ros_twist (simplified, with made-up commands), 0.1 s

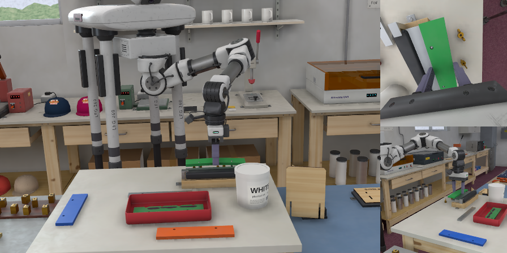R 701 1 906, -1 -1 -100, -88 47 0, 47. Camera 1985 -743 1422, -86 44 -26, 46 89 -4

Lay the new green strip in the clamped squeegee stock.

twist: {linear: {x: 0.001, y: 0.001, z: -0.020}, angular: {x: 0.00, y: 0.00, z: 0.00}}
gripper: {position: 0.044}
